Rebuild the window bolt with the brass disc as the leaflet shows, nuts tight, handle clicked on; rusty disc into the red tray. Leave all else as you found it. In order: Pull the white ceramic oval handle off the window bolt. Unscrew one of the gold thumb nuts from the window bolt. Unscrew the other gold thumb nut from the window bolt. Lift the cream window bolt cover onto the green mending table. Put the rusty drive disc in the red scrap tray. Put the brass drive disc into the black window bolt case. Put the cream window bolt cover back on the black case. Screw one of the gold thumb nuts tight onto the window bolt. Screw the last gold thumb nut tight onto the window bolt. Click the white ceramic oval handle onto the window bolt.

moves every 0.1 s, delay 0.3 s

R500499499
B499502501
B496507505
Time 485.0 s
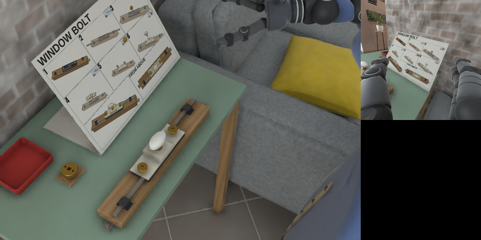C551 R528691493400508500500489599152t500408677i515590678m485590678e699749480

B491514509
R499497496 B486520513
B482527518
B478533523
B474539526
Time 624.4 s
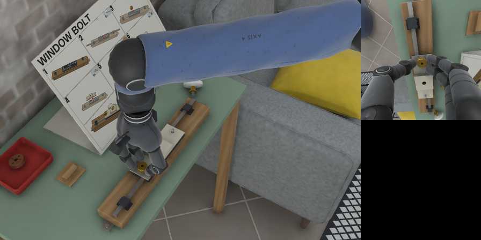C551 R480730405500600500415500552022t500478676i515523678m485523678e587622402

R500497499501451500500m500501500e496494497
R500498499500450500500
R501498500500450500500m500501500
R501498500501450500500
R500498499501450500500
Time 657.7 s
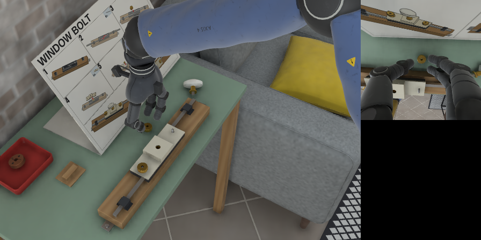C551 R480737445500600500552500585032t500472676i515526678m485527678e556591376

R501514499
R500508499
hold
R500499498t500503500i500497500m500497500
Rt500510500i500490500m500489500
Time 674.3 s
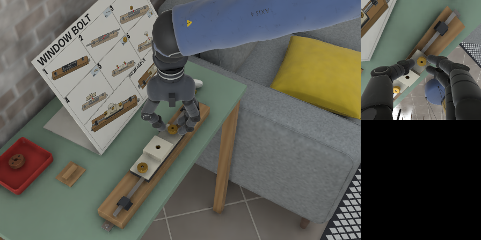C551 R497729434501600500597499525028t500474676i515524677m485524678e579583378

R501503499500443501500
R501504499500452501500m500496500
R501501498501474501500t500504500i500496500m500495500
R501499498500492500500m500501500
R501498499500499500500t500504501i500496501m500501500
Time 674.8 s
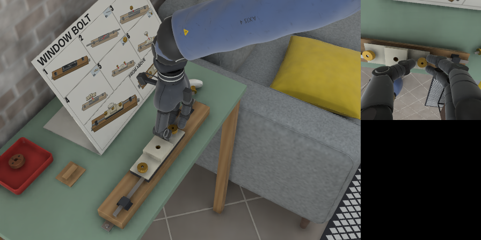C551 R497731434500600499528500596021t500477676i515521677m485521678e568577369

Rt500501499i500499499m500497499
Rt500504498i500497499m500494499
Rt500506497i500495498m500493498
R501498499500509500500
R500498499500531500500t500506498i500495498m500494498
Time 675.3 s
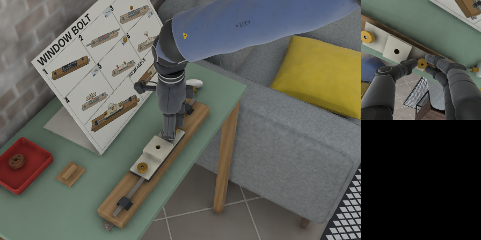C551 R497732434500600500514500599016t500480676i515519678m485520678e567577369

R500498499500549500500
R501498499500556500500t500507497i500494498m500493498
R500498499500556500500t500509497i500493498m500492498
R500497500500555500500t500510497
R501497499500555500500i500492498
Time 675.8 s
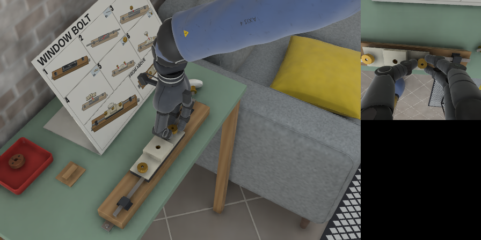C551 R497732434500600500568500573015t500481676i515519677m485518678e574581375

R501497499500555500500t500510496
R501498499500556500500
R502498499500555499500
R502497499499553499500
R502498499499553500500
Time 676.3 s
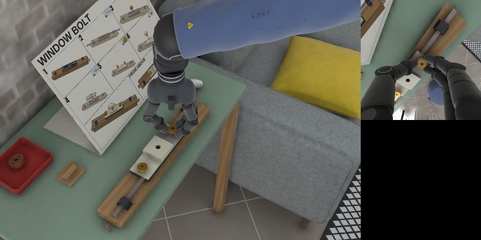C551 R497732435499600500598501480014t500481676i515518678m485517678e585591385

R502497499500553500500
R502497498500553499500
R502497498500553499500
R502497498500553500500
R502497498500552500500
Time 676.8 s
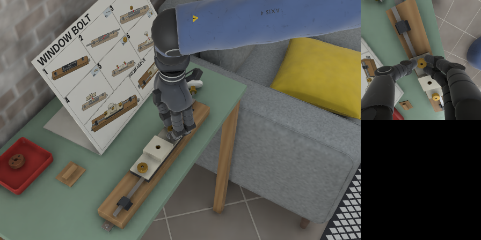C551 R497732435500600500538500408014t500480676i515517678m485517678e593602393

R502497498499551500500
R501497497499550500500
R502497497500551499500
R501497497500551499500
R501497497499550500500
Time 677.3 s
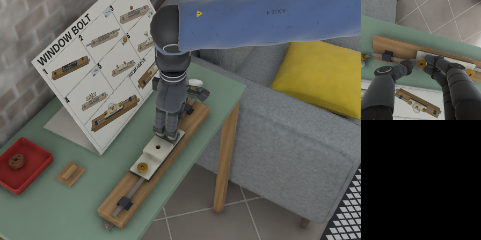C551 R498732435499600500446500416014t500480676i515517678m485517678e598612399

R501497497499550500500
R501497497500551500500
R500497497500550500500
R500497497500550500500
R500497497500550500500
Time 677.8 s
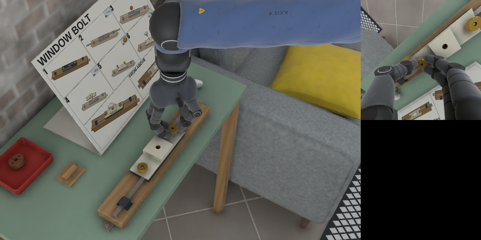C551 R498732435500600500400500493014t500481676i515517678m485517678e600620402

R500497498500549500500i500494497m500494498
R499497498499548500500t500505498i500497499m500497499
R499497498499548500500t500499500i500499500m500499500
R499497498500544500500t500498500i500501500m500501500
R500496499t500497500i500502500m500503500
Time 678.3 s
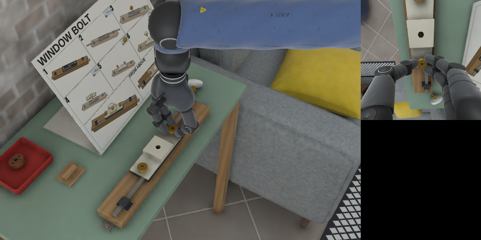C551 R498732434500600500433500574014t500481676i515518678m485518678e601625404

R501496499500498500500t500497500i500504500m500503500
R501495499500473500500t500496500i500505500m500505499e497491497
R501494499501457500500i500504500m500504500
R501493499501451501500
R502494499500450500500
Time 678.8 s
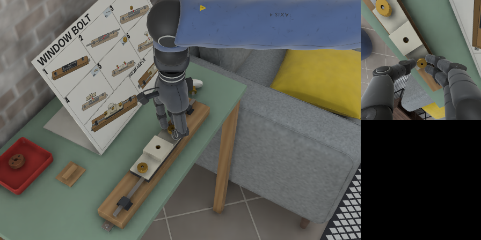C551 R498731434501600500451501587023t500476676i515522678m485522678e601625404

R502495500500450500500
R501497500500450500500
R501498499500450500500
R501498499501450500500
R500498499501451500500
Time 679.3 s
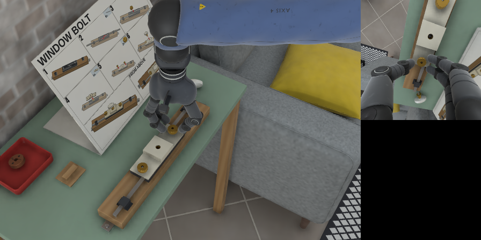C551 R498729434500600500401500514027t500474676i515524678m485524678e600618402

R500498500500450500500
R500498500500450500500
R501498500500450501500
R501497499500449501500
R500497499501448500500
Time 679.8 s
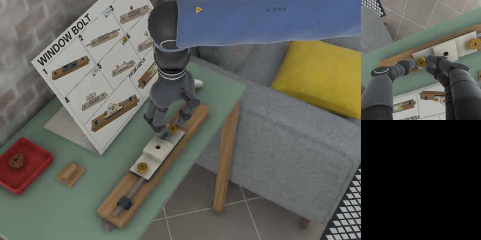C551 R498730435500600500429500430027t500474676i515524678m485524678e597610398

R499498499501448500500
R500498499500448500500
R501499499500448501500
R500498499500446501500
R500498499501446501500
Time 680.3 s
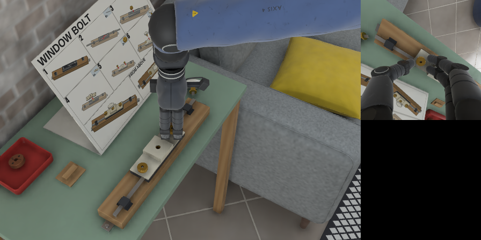C551 R498729435501600500516500401027t500474676i515524678m485524678e592600392

R500498498501446500500
R500498498500446500500
R500497498500445501500
R501498498500445501500
R501498498500445501500
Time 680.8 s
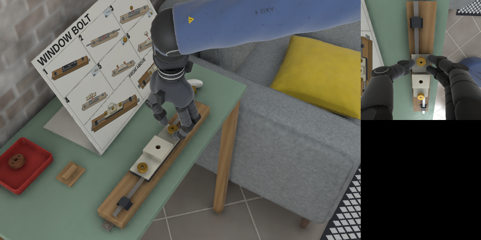C551 R497730435501600500591499460027t500474676i515524678m485524678e584589384

R501498498500444501500
R501499498500443501500
R501501498501443501500t500501500i500498500m500498500
R501503498501443500500t500504500i500495500m500495500
R502504498500443500500i500495500m500495500
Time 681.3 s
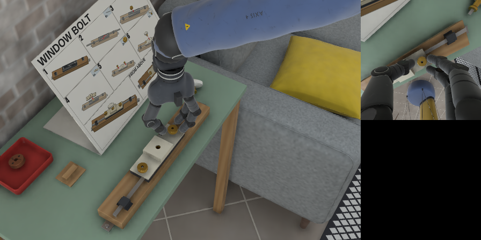C551 R497730434500600499581500558027t500474676i515524678m485524678e575580374

R502503499500458501500t500504501i500495500m500494500
R502501499500481501500t500504501i500499500m500499500
Rt500501500i500499500m500499500
R501499499500500500500t500503498i500496498m500497498
R500499499t500507496i500492497m500492497
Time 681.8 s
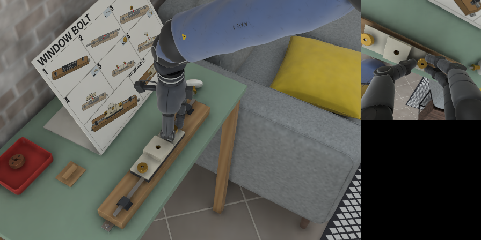C551 R498732434500600500515500599017t500479677i515520679m485519678e564575367

Rt500508496i500491497m500492497
Rt500506498i500494498m500494498
R500498499500515500500t500507498i500493498m500493498
R500498499500538500500t500508497i500492498m500492498
R500498499500553500500t500509497
